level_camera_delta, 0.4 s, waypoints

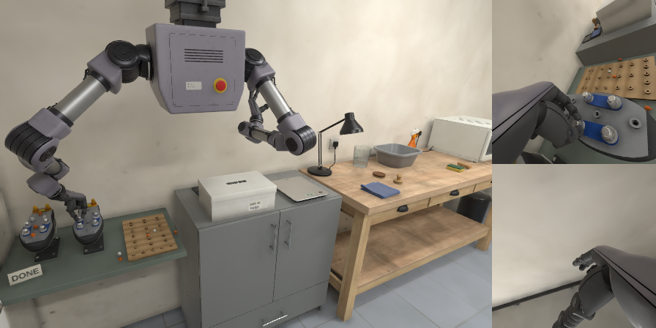R 104 149 1404, 64 -68 35, -73 -41 55, 96, tips 15 -12 123, 26 105 124, 5 106 125, -16 106 122, -40 102 103. L -671 625 1023, 1 100 0, -28 0 -96, 2, tips 16 -33 124, 21 -57 125, 5 -45 63, -12 -43 55, -28 -41 51. Base. Camera 813, 1 34 94, 100 -3 0

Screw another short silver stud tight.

R499500500t500500500 L496491501499479501502t500502500i500499500m500500500r500500500l500500500 B500500500
